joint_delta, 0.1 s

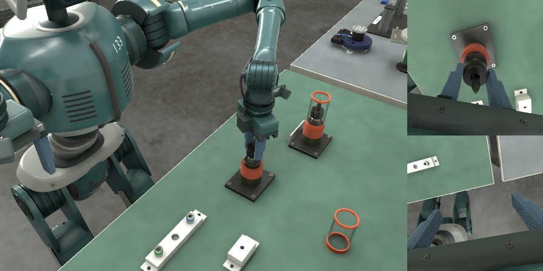R joints 146 72 -101 129 -49 111 -118, 257 -282 343, 0 0 -100, 0 -100 0, 110. L joints 108 56 -114 123 -86 77 -54, 376 221 118, 0 0 -100, 88 -47 0, 35. Torso joints 415. Base. Camera 707 -419 767, -46 61 -65, 80 60 0

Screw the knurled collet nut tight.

L486503516500496509216485 B500500500
